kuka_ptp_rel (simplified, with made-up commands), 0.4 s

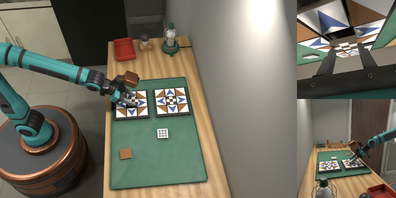R joints 4 -7 120 11 20 -14, 719 -35 915, 74 1 -67, -1 100 1, 49. Camera 843 -811 1935, -3 61 -80, 100 1 -3

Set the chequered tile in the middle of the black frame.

PTP_REL {A1 1.12, A2 -0.32, A3 0.52, A4 6.16, A5 0.79, A6 -7.87}
GRIP(43.3)
